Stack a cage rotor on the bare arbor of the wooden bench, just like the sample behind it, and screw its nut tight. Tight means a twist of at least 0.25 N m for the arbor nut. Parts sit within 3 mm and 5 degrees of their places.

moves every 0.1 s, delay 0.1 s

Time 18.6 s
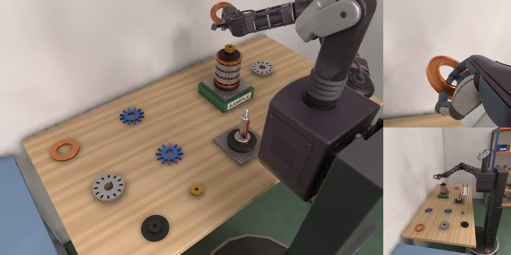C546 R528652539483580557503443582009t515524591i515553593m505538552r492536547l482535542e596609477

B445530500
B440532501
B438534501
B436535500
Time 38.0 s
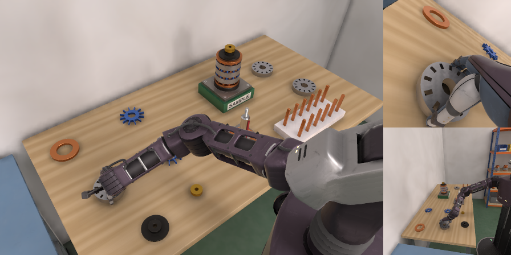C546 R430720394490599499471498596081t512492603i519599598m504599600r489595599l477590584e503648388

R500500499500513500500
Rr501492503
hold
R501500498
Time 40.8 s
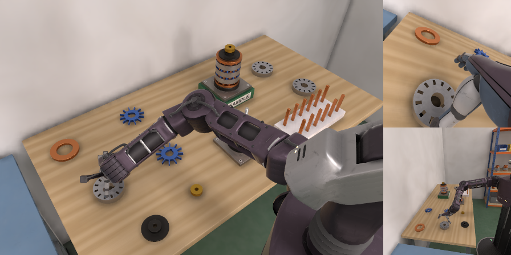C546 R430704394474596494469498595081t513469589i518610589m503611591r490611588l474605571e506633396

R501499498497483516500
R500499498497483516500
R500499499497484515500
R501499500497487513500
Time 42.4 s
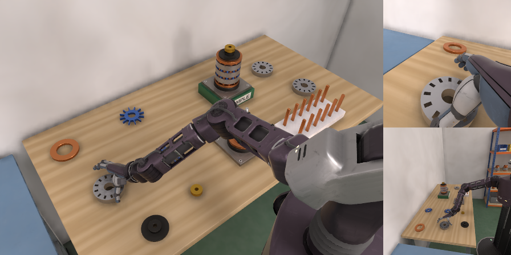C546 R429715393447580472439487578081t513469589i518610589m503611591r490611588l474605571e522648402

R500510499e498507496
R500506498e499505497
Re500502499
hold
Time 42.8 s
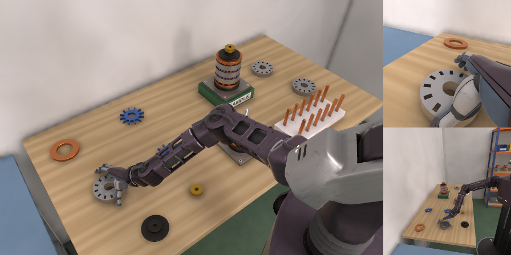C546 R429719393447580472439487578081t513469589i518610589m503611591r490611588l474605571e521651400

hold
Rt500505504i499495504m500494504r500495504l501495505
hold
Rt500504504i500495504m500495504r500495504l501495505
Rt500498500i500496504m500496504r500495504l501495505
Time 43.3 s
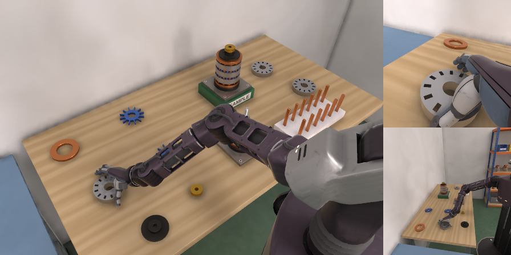C546 R429719393447580472439487578081t512472592i517606593m503606595r490607591l476599577e521651400

Rt500497498i500496504m500496504r500495504l500495504
Rt500497497i500495504m500495504r500495504l500495504
Ri500492505m500494504r500495503l500496503
Ri500492505m500494504r500495503l500496503
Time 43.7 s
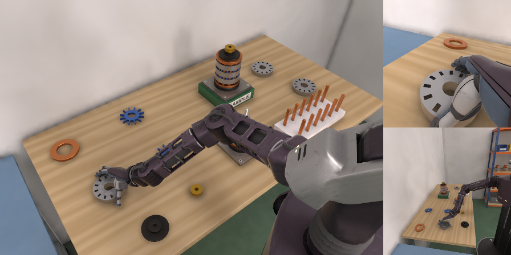C546 R429719393447580473439487578081t513470590i518601598m503601599r490601596l477592583e521651400

Ri500493504m500494503r500495503l500494504
Ri500493504m500494503r500496503l500498501
Ri500493503m500498500r500496503
Rt500503502i500496501m500498500r500492503l500499501
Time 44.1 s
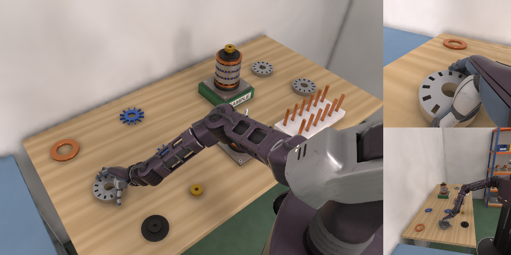C546 R429719394447580473439487578081t513470590i518593603m503595603r490595600l476589585e521650401

Rt500513509i500490503m500495501l500498501
Rt501523513i499483504m500490502l500498501
Rt501528512i499478504m500488502
Rt500522507i499478503m500488501r500491502l500501499
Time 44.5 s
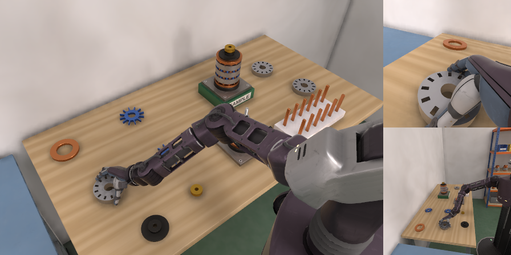C546 R429719394447580473439487578081t513482599i518589604m503591604r490590601l477587586e521650401

R501501497499500500500t500528506i498472504m500482502r500490502
Rt499530504i497474501m501478501r501490502l500502499
Rt499530504m501477501r502489502
hold
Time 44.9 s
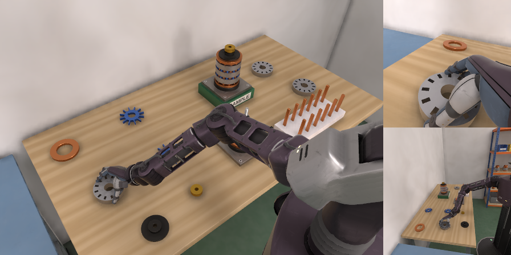C546 R429718394446580473440486578081t513486601i520581606m502591604r488590602l476589585e521651401

Rt498528503
hold
Rt497527503m502475500r503487503l500499501
Rt497526503i499498501
Ri502515495
Rt496526503i502515495
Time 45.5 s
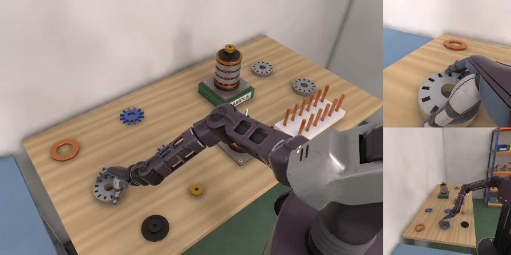C546 R429718393447580472439487578081t515487602i521583606m503593604r489592602l476588586e521650401

R499503499t493523502i503513494m501472500r502484503
Rt491522502i503511494
Rt490522502i502510494m501470501l501500500
Ri501512492
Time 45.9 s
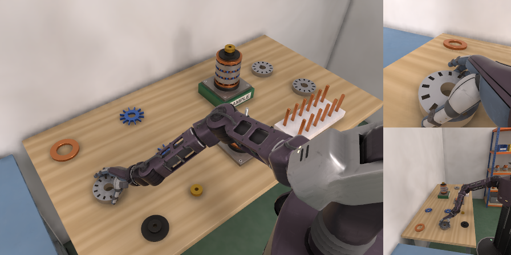C546 R430718393447580472439487578081t517488603i524601598m503594604r489593601l476588585e521650401

Rt489522502i501510493
Ri501509493
hold
Ri501505495
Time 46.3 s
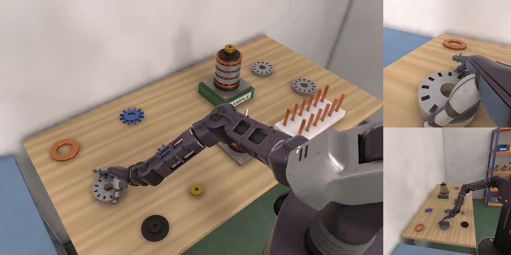C546 R429718394447580473440487579081t515487602i525614589m503592604r489591602l477589585e521650401

Rt492524503i501505495
Ri500505494m501474500r502487503
Rm500474500
Rt495526504i500503496
R501502497m500475500r501487502
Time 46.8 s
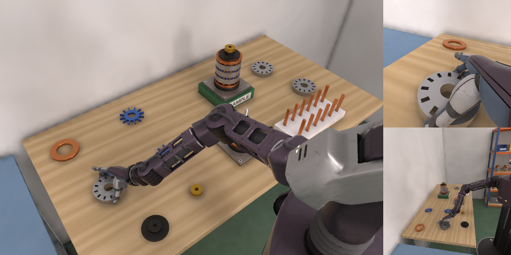C546 R429718394447580473440487579081t514485601i526619584m504591605r489590602l477588585e521650401

R501501497
hold
R501499496500499499500
R501498496
R501496496
R501493497
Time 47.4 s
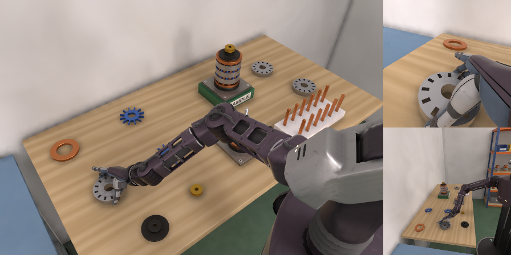C546 R429718393447581473440487579081t511485600i526619583m503591605r489590602l477588585e521650401

R501490498500500500500
R500487499500503500500
R500486499500508500500
R500489499500515500500e494495498
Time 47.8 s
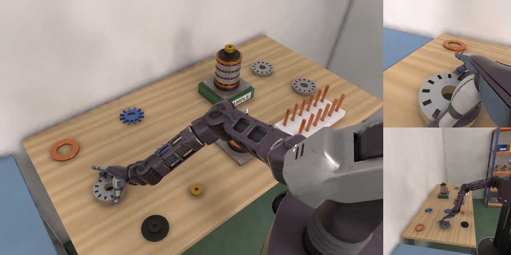C546 R429716393447581474441488580081t509484599i526619583m503590605r488589602l477588585e521649401

R501490499500521500500e488500494
R501492499501524500500e485505490
R501494498501522500500e485506489
R500496498501518500500e486505489
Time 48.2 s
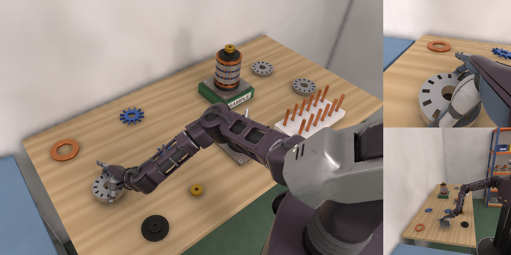C546 R429714394442581489465488593081t508484599i526619583m503590605r488589602l477588585e518649399

R500496499500512500500
hold
hold
hold
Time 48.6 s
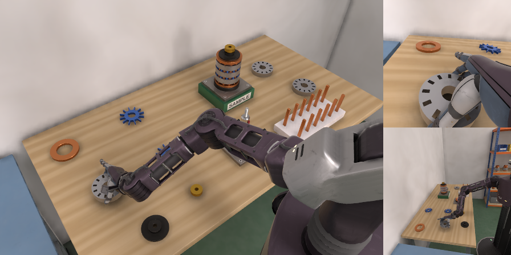C546 R428714394441580497479488597081t508483599i526619583m503589605r488589602l477588585e514651396

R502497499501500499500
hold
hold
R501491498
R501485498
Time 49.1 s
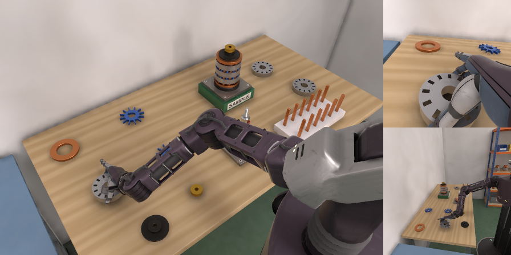C546 R428714394441581498479487597081t508483599i526620583m503589605r488589602l477588585e514651396

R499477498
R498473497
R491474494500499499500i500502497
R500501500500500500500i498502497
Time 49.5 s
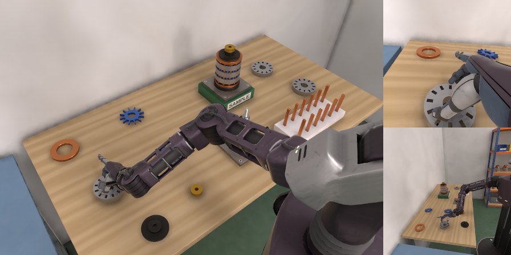C546 R428706394441581498479487597073t508508605i526620582m504567605r490578604l477588585e514647398

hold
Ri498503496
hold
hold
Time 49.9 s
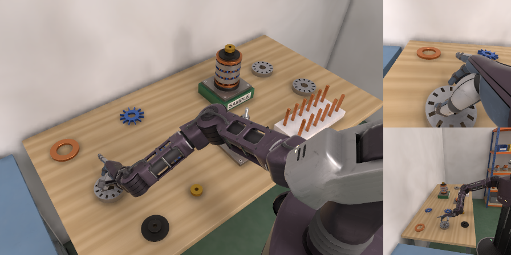C546 R428707394441581498479487597068t508512605i524620583m504566605r490577604l477588585e515648398

Rt500497500i499500499m500502500r500501500
Rt502492500i497489510m500512500r500504499
Rt503488500i496487512m500513501r499508499l499502499
Rt503481498i497497501m500524498r499519494l499512491
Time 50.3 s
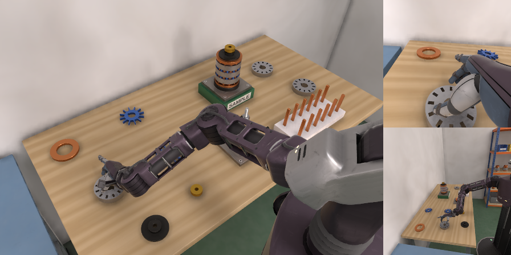C546 R428707394441581498479487597073t509507605i521613590m504573605r490579604l477588585e515648398

Rt502475493i498501497m500530490r499529485l498515487
Rt501473488i499504495m499527487
Rt500480488i499499499r500513491
Rt500487490i500500498m500508493r500505496l499503496
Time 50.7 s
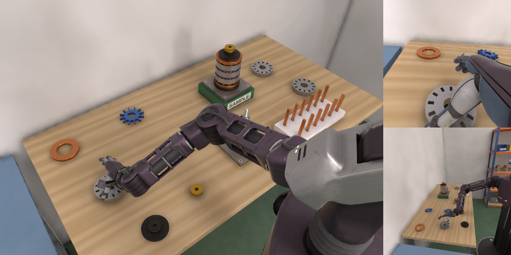C546 R428707394441581498479487597081t512478597i518611590m503605595r489608590l475602573e515648398

Rt501494495i500500499m500504497l499503497
Rt501497497
R501498499500497500500
R502498499500493500500
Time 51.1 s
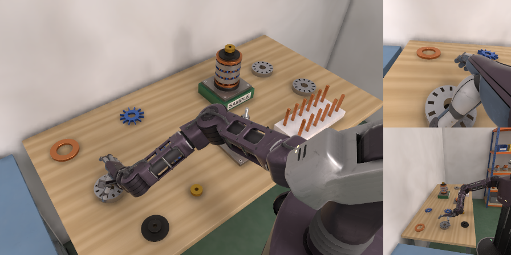C546 R428707394441581498479487597081t513469590i518610589m503611591r489611588l474605570e515648398

R503496499500487500500e511491510
R504495500500482501500e515489513
R504494501500479501500
R504495500500478500500
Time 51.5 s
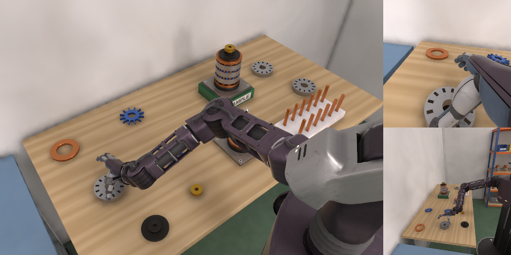C546 R429706394442580487461487591081t513469590i518610589m503611591r489611588l474605569e518645401

R503494500500481500500
R503495499500485500500
R502497499500491500500
hold
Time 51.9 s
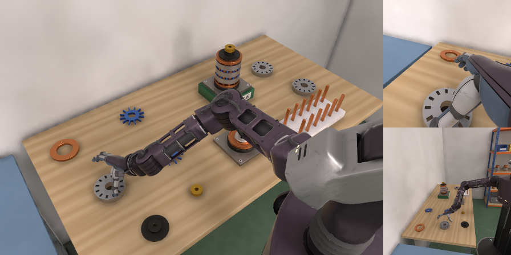C546 R430704393447581473440487579081t513469590i518610589m503611591r489611588l474605569e524642405

hold
hold
R500508499
R500517500500500501500
R500524499
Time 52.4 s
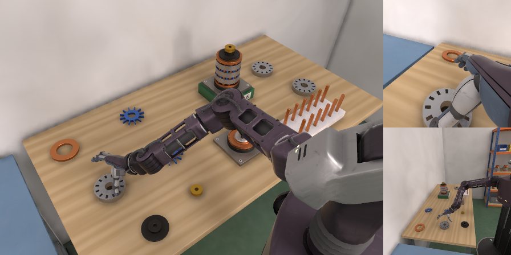C546 R430705394447580473439487578081t513469590i518610589m503611591r489611588l474605569e524642405

R500525500e496515493
R500522499
R500518499
R501514499
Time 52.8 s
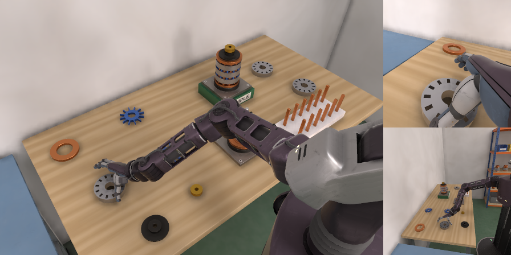C546 R430714394447580472439487578081t513469590i518610589m503611591r489611588l474605569e523648403

R501510499
R501506499
hold
hold
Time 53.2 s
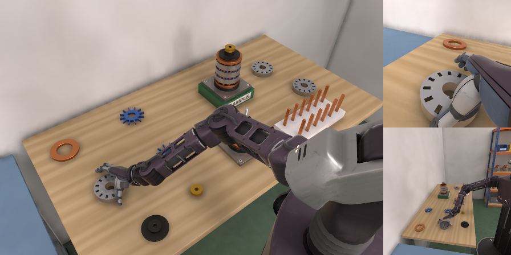C546 R430719394447580472439487578081t513469590i518610589m503611591r489611588l474605569e523652401

hold
Rt500504504i500495505m500495504r500495504l501496504
hold
Ri500495504m500495504r500495504
Rt500502502i500493505m500495504r500495504l500499501
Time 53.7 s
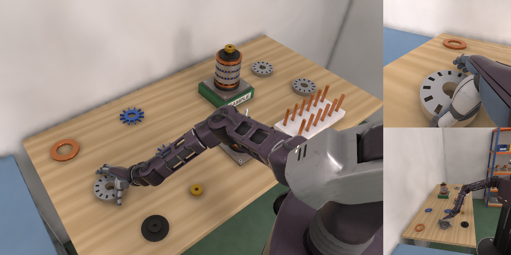C546 R430719394447580472439487578081t513472593i518606593m503606595r489607591l475602573e523652401

Rt500502501i500493505m500495504r500495504l500500501
Rt500502501i500494504m500495504r500495504l499503497
Rt500503502i500494504m500494504r500494504
Rt500504503i500494504m500494504r500494504
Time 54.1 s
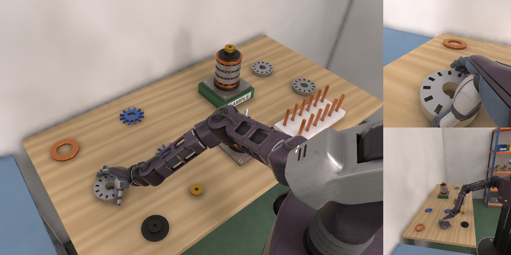C546 R430719394447580472439487578081t513475594i518599599m503601599r489601596l475603572e523652401

Ri500494503m500494503r500494503l500501498
Rt500504502i500493504m500494503r500494503l500501499
Rt500504502i500495502m500499500r500494503
Rt500504502i500499500r501500500
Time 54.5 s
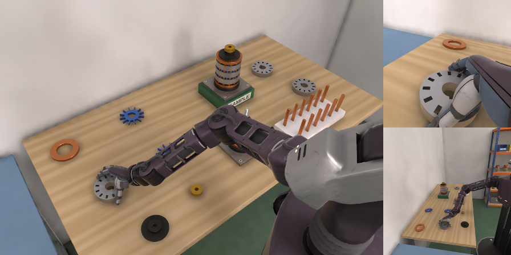C546 R430719394447580473439486578081t513479598i518593602m503595603r489594600l474605570e523652401

Rt500504502r500501499
Rt500503502
Rt500503502i499500500
Ri499500500
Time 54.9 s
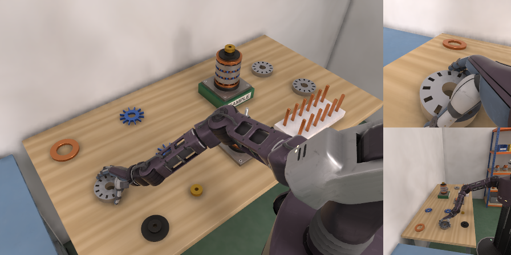C546 R430719394447580473439486578081t513483600i518594602m503597602r489595599l474605570e523652401

Rt500511503i499493502m500495501r500498501
Rt501525505i499485504m500490502r500496501
Rt501537504i499478505m500486502r500494502l500499501
Rt501533503r501493502
Rt500532503i498483504m501481504
Rt500533502r502492503
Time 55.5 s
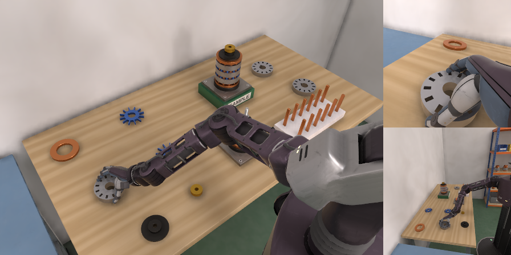C546 R430718394446580473439486578081t513491602i519586604m502596602r488595599l474604571e523652401

hold
Rr502491503
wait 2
Ri501514495m502481502r502490503
Ri502512495
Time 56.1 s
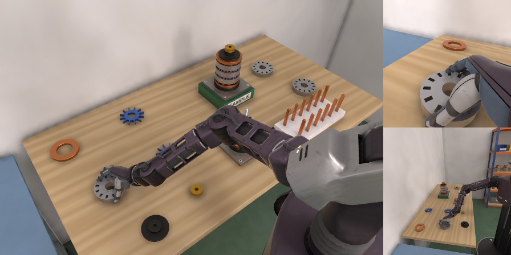C546 R430718394446580473439485578081t513490602i520585605m502596603r489594600l474604571e523652401

Rt499533501i503508496
Rt497532501i503506497
hold
hold
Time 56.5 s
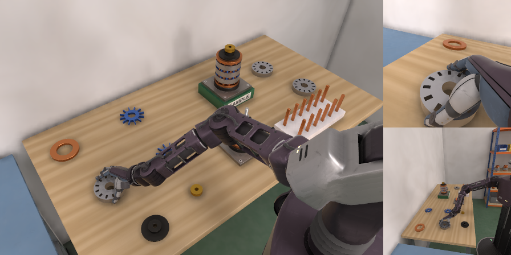C546 R430719394446580473439486578081t515491603i522593603m503597603r489595600l474604571e523652401

Ri500506496
Ri500506496m501479502
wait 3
R499499500499500500500
hold
R498498500
R498497500
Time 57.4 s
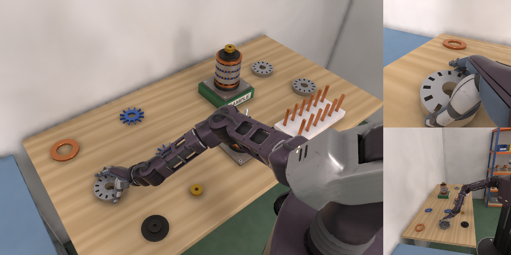C546 R430719394446580472439487578081t514491603i523601598m503597603r489595600l474604571e523652401

R498496500
R499494500
R500492500
R500488500
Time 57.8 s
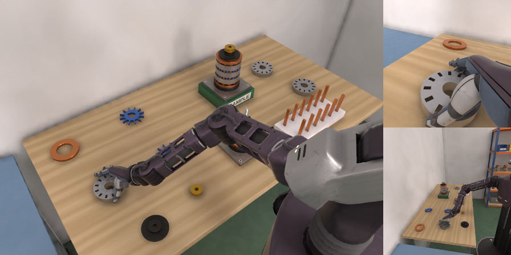C546 R430718394447580472439487579081t512491602i523601598m503596603r489595600l474604571e523652401

R500485499500500500500
R501485499
R502485499
hold
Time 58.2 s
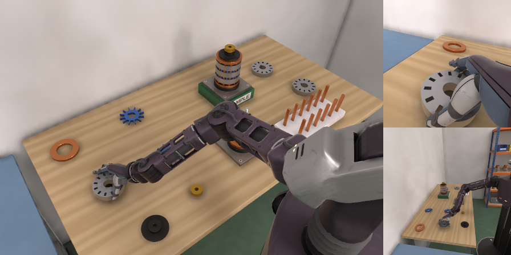C546 R429715394447580472440488579081t512491602i523602598m502596603r488595600l474604571e523649402

hold
hold
hold
R502491499
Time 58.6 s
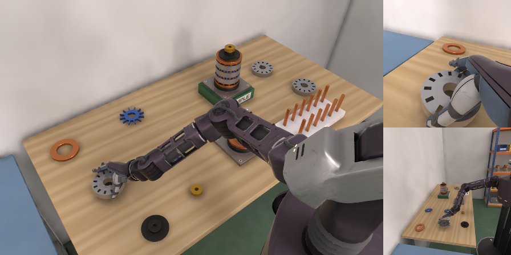C546 R429713394447580472439488579081t512491602i523602598m502597603r488595600l474604571e524648403

R502484499
R502474501e501482507
R502467503501501500500e501478508
R503461507e505472510
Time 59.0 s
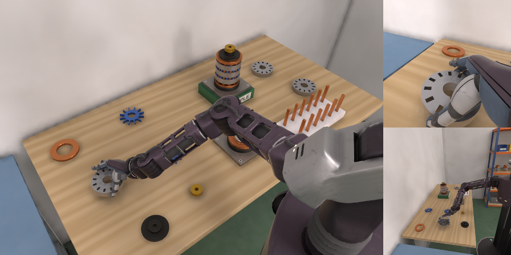C546 R429709394447580472440488579081t512491602i523602598m502596603r488595600l474604571e524645404

R505458511501502499500
R505456513501502499500
R505456514501503499500
R505456514501503499500
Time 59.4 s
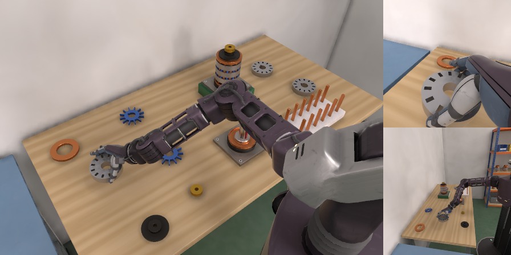C546 R430695399446580473442487580081t512491602i523602598m502597603r488595600l474604571e527635408

R505456514501503499500e510474506
R505456514501503500500e512472506
R505456514501503500500e512474504
R506457514e511476503
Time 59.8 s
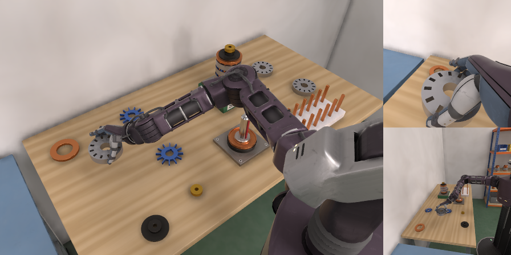C546 R432679405446581476445487583081t512491602i523602598m502597603r488595600l474604571e531625410

R505459513501502499500
R505466510501502499500
R503473507501502500500
R502485502
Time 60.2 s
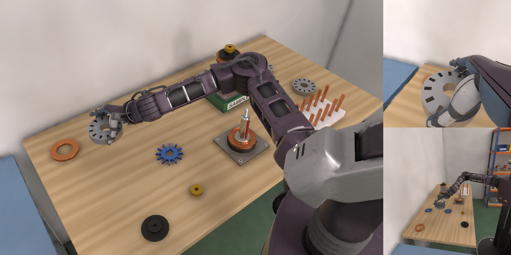C546 R433665411446581478447487584081t512491602i523603598m502597603r488596600l474604571e535617411

R502492500
hold
hold
hold
